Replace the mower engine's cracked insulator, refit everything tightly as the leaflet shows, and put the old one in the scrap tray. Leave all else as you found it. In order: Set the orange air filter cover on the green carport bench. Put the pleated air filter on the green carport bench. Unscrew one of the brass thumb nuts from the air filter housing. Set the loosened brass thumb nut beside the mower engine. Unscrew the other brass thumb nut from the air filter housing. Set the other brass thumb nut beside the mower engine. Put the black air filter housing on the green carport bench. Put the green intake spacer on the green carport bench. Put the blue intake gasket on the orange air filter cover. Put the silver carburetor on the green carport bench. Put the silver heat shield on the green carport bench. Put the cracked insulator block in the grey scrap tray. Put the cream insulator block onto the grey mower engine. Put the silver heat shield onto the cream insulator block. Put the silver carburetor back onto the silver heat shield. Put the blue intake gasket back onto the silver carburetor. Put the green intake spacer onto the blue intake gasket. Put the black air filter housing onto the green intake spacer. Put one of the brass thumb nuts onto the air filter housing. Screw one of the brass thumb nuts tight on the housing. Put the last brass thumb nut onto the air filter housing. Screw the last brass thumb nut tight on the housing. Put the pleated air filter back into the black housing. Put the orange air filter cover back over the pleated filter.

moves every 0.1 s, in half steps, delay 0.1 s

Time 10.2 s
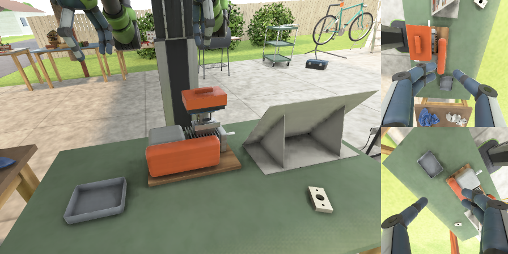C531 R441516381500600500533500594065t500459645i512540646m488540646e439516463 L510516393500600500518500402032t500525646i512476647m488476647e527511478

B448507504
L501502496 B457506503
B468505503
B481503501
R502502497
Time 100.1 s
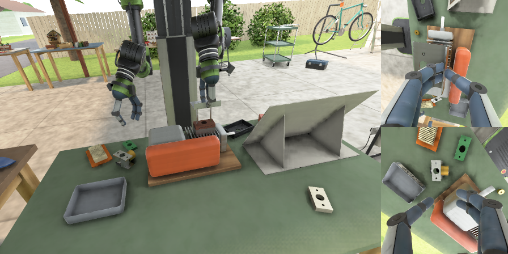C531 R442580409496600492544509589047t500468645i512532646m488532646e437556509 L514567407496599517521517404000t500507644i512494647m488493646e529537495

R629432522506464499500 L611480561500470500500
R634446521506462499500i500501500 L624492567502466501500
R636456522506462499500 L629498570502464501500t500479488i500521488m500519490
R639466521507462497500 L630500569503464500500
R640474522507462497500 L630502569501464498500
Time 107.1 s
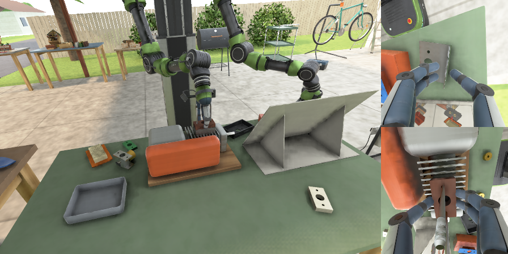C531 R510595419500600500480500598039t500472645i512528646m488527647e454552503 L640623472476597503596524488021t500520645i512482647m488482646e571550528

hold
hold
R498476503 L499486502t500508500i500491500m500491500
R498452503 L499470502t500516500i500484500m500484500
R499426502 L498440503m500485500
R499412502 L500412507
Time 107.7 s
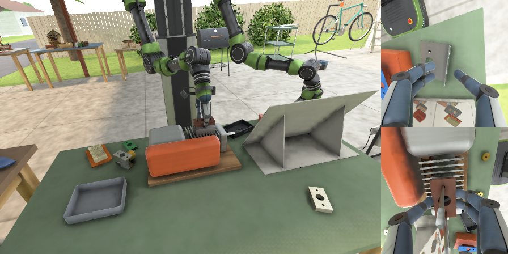C531 R510591419500600500480500598039t500472645i512528646m488527647e454552503 L640621472476597503596524488042t500530645i512471647m488471647e571550528

R499402502 L502386514500498500500
R497400500 L506370523500496500500
R496400502 L509362536500494497500
R499402504 L514362546500492497500
R515408518500498500500 L519368560500490497500
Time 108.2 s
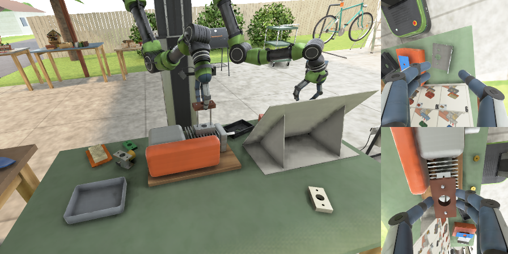C531 R511572419500600500480500598039t500472645i512528646m488527647e457550500 L641598475478597502597522490053t500536645i512466647m488465647e570551530

R534416536500496500500 L524374570501488498500
R561434560500494500500 L529382584502486497500
R582456579500492500500 L532392593501484496500
R597474592500490500500 L534402604501482496500
R599488599500490500500 L539412612501482496500
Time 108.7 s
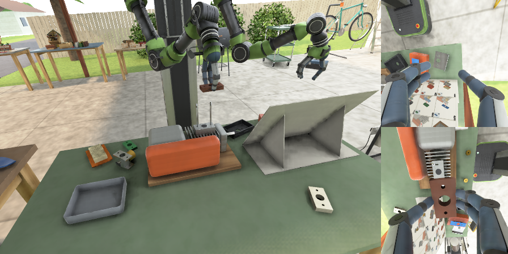C531 R521558428500600499477500597039t500472645i512528646m488527647e464547498 L647574490480598500598520499054t500536645i512466647m488465647e573550532

R603494601501490498500 L541422619502480494500
R603498601501490498500 L543430623502480494500
R603498601501490498500 L544440626502478494500
R603498601500490500500 L545448631502478494500
R602500598500490500500 L547456632503478492500
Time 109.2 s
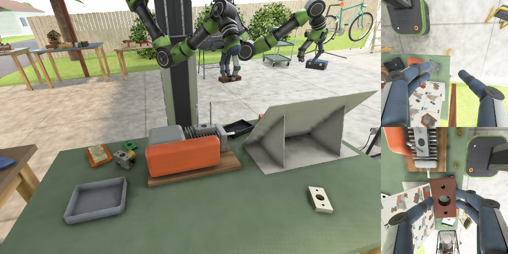C531 R542557447500600500470500595039t500472645i512528646m488527647e472545504 L656560514484599498598516512054t500536645i512466647m488465647e579549538

R597504595500490500500 L547462635503478492500
R582512579 L547468635503478492500
R560518561501494498500 L546472637503476492500
R535516537 L546476637503476492500
L548480638503476492500
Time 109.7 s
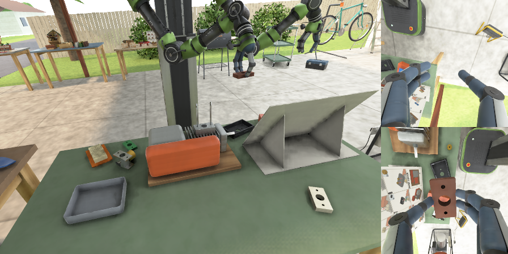C531 R559559463500600500465500594039t500472645i512528646m488527647e481542510 L666553540489599497595511528054t500536645i512466647m488465647e586547546

L548484638504476491500
L549488639504476491500
L548492638506476492500
L548494638505478493500
L547496635505478493500
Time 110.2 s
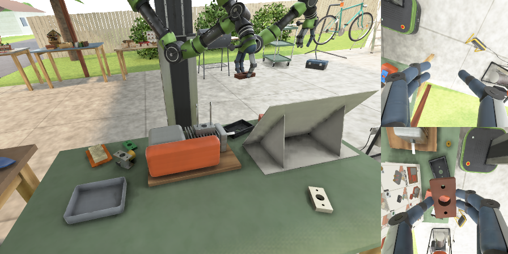C531 R560561465500600500464500593039t500472645i512528646m488527647e482542511 L677551567495600497590506543054t500536645i512466647m488465647e592544556

L545496631505478493500
L539498612505480493500
L530498589505484493500
L517498556
hold
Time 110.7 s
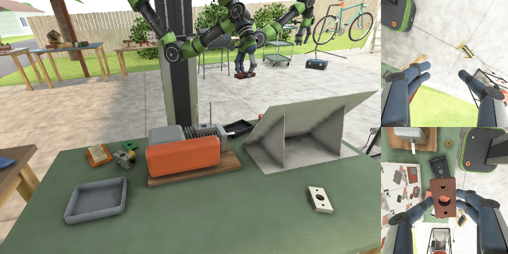C531 R560560465500600500464500593039t500472645i512528646m488527647e482542511 L685551590499600499583501555054t500536645i512466647m488465647e598539565

hold
hold
L498498503
hold
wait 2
B502500498
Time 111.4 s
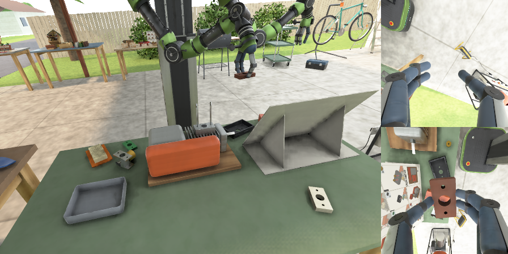C531 R560561465500600500464500593039t500472645i512528646m488527647e482542511 L686551592500600500583500556054t500536645i512466647m488465647e598538566

B508498490
B516495479
B525491467
B533488457
B540485448
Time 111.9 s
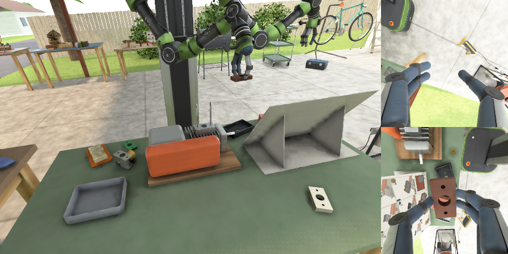C531 R552560452500600499471501596039t500472645i512528646m488527647e478542505 L687551570500600500587501550054t500536645i512466647m488465647e597538553

B546483439
B551481432
B554479427
B557478423
B559477421
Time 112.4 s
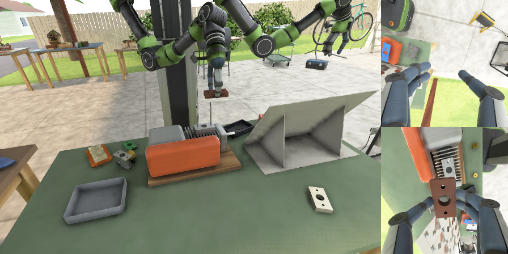C531 R517561410500600500496500600039t500472645i512528646m488527647e459542481 L676551491499600500596500527054t500536645i512466647m488465647e586538501

B559477420
B558477421
B556478424
B553479429
B548482436
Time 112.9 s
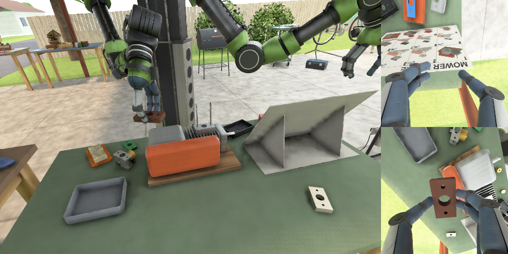C531 R463561374500600500525500597039t500472645i512528646m488527647e428542459 L639551406500600501600500498054t500536645i512466647m488465647e556538441

B542484443
B536487451
B529490461
B521493472
B513496484
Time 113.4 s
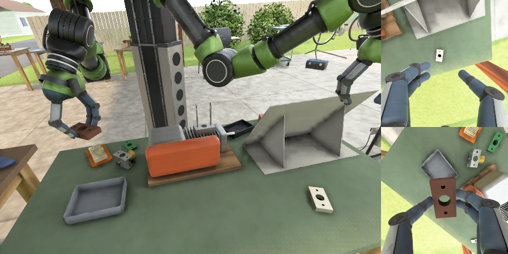C531 R424561360500600500542500591039t500472645i512528646m488527647e404542449 L603551359500600501598500480054t500536645i512466647m488465647e526538406

hold
hold
hold
hold
hold
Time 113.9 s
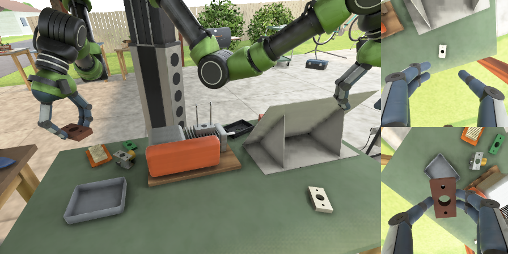C531 R421560360500600500544500590039t500472645i512528646m488527647e401542448 L601551356500600500598500478054t500536645i512466647m488465647e521538401

hold
hold
hold
hold
R498524503 L499528502
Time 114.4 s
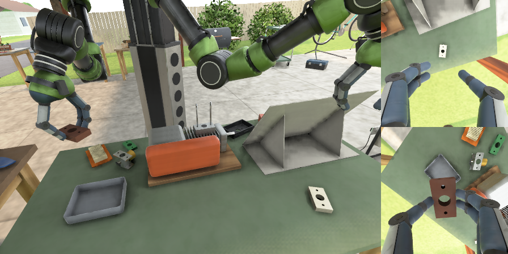C531 R420561359500600500544500590039t500472645i512528646m488527647e400542448 L600551355500600501598500478054t500536645i512466647m488465647e521538401

R494554501 L496558499
R492588501 L491592496
R492606501500502500500t500515496i500486496 L490614493
R492618501 L490626493
R492624501500502500500 L492634494498502499500
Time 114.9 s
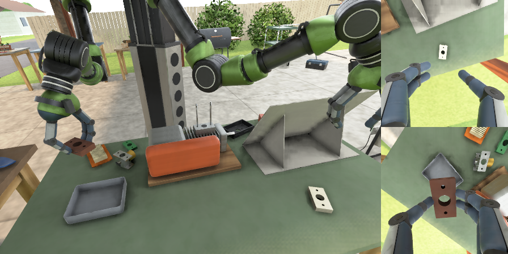C531 R420574359500600500544500590039t500472645i512527646m488527647e399545451 L599565354500600501598500478054t500536645i512466647m488465647e517541403

R492626501 L492636494
R491628503 L492634494
R492626501500500500500 L490634493
R491626503502502501500 L492634494
R493626503 L492634494
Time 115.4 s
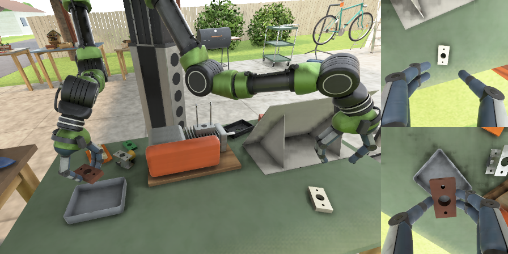C531 R418600359500600501545499590039t500472645i512527646m488527647e397547455 L597592352500600500597500477054t500536645i512466647m488465647e511546406

R493622503 L492630494498502499500
R495606504 L493614495
R498584503 L494592498
R498552503 L496558499
hold
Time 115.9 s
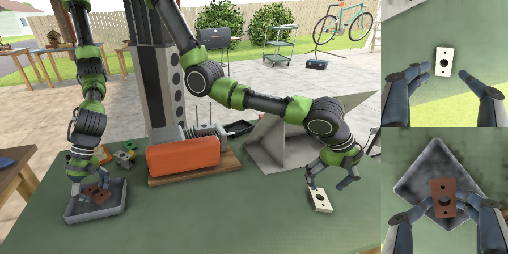C531 R417622358499600502545498589039t500472645i512527646m488527647e397546453 L596616351500600500597500477054t500536645i512466647m488465647e511546406

hold
hold
hold
hold
R500506503 L499514502
R500512503 L499530502
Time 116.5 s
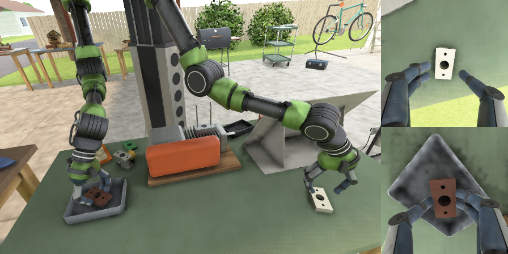C531 R417624359499600502545499589039t500472645i512527646m488527647e398545452 L596618351500600500597500477054t500536645i512466647m488465647e511545406

R500518503 L499540502
R500518503 L499542502
R499514504 L500536503
L500530503
L499520502
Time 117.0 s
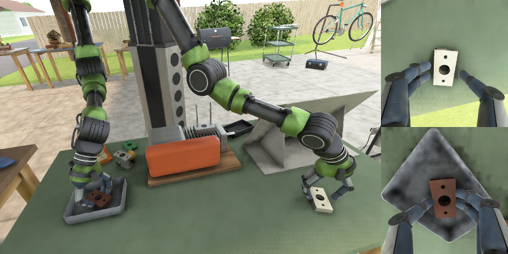C531 R417627359499600502545499589039t500472645i512527646m488527647e398545451 L596626350500600500597500476054t500536645i512466647m488465647e513544404

R499498502 L498510503
hold
hold
Rt500511498i500490497m500490498 Lt500496500i500505500m500504500
R499496502t500504499i500496499m500496499 Lt500495500m500505500
Rt500499500i500501500m500501500 Lt500495500i500506500m500505500
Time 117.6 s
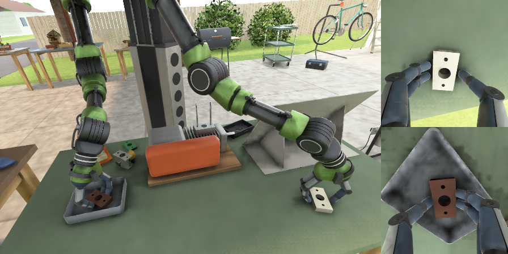C531 R417627359499600502545499589039t500472645i512527646m488527647e398545451 L596628350500600500597500477052t500535645i512466647m488466647e513543404

R500494503t500498500i500502500m500502500 Lt500495500i500506500m500505500
R500492503t500497500i500503500m500503500 Lt500495500i500506500m500505500
R500490503t500496500i500504500m500504500 Lt500500501i500501499m500505500
R500488503t500495500i500505500m500506500 Lt500498500i500503499m500502500
R498484503 Lt500491498i500508498m500506499
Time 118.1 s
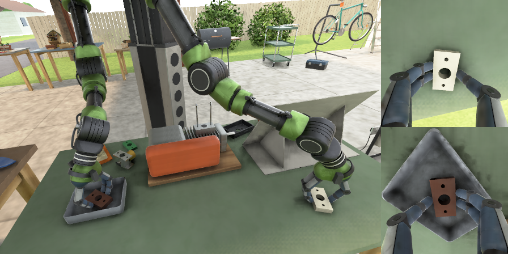C531 R417626359499600502545499589046t500468645i512531646m488531647e398545452 L596628350500600500597500477042t500530646i512472647m488472647e513543404

R499482502m500503500 Lt500484495i500512497m500510497
R499484502 Lt500482494i500514496m500512496
Lm500513497
Li500515496m500513497
hold
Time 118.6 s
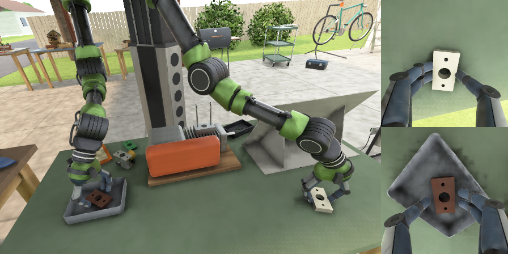C531 R417624359499600502545499589053t500464645i512534646m488535647e398545453 L596629350500600500597500477039t500528645i512473647m488472646e513543404

hold
R499474504t500491500i500509500m500509500 L497472500
R499448504t500488500i500513500m500512500 L493444495
R494418505500502500500 L475414480500506500500
R486398510500504500500 L453400462500512500500
R466384518500506500500 L430398446500516500500
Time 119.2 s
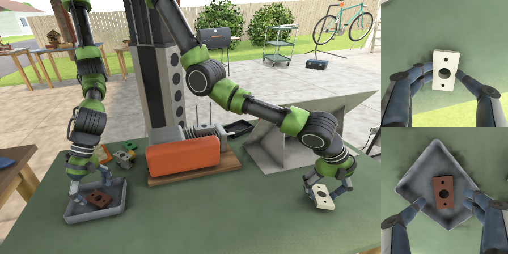C531 R417618359499600502545499589073t500454645i512545646m488545647e397547454 L595622349500600500597500476039t500528645i512473647m488472647e511545405

R447382527499510502500 L414404435499520502500
R426388536499516502500 L403412430500522503500
R408400545499520502500 L397418428500524503500
R392414554499522502500 L390424431500526503500
R382426557497524500500 L386428433500526500500
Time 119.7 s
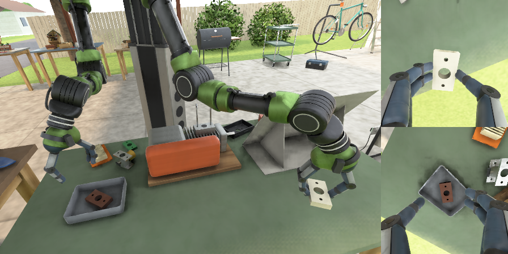C531 R406596364499600500552500585077t500452645i512547646m488546647e392551461 L579604337500600500593500463039t500528645i512473647m488472647e501549405

R376440560498526503500 L381432436500526500500
R372450562498528503500 L379436440500526500500
R369460562498528503500 L375440442499528502500
R368466564498528503500 L372444445499528502500
R368472564498528503500 L369446450500528503500
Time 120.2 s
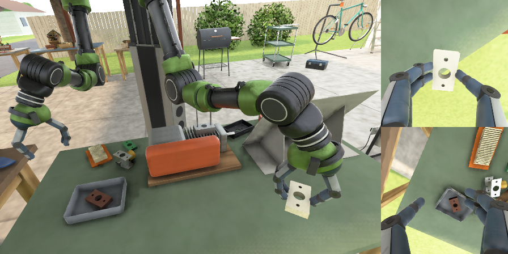C531 R382584375498600498566502575077t500452645i512547646m488546647e385555470 L555590323501600500585499447039t500528645i512473647m488472647e493551403

R367476565498530503500 L366446455500528503500
R365480564497530505500 L364450461500530503500
R365484564497528505500 L361452464499530502500
R365488564498528506500 L361456469500530500500
R365490564499528504500 L357458474500530500500
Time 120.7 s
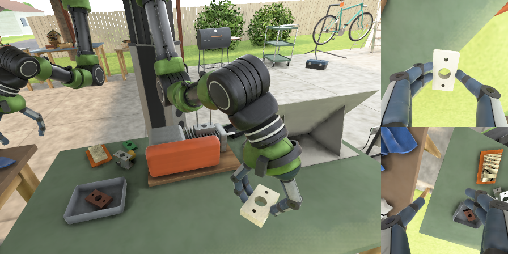C531 R355579387496600497580505560077t500452645i512547646m488546647e380557479 L529581314500600500573500431039t500528645i512473647m488472647e485552402

R365494564499530504500 L357460478500530500500
R365496564498530503500 L354460481500532503500
R365498564497528505500 L354462486500532503500
R365498564498528506500 L353466490500532503500
R365498564498528506500 L353468497499532502500
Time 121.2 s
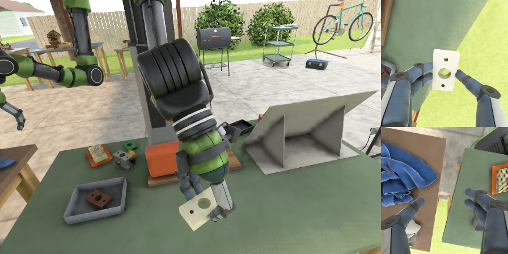C531 R328578399493600497590507543077t500452645i512547646m488546647e376557483 L500573309500600500556500417039t500528645i512473647m488472647e477552401

R365498564498528506500 L352470502500532500500
R368498564498528506500 L352472506500532500500
R372500562499528504500 L351474511502532501500
R392500554499524504500 L350476515500534503500
R414498543499518504500 L351478521500534503500
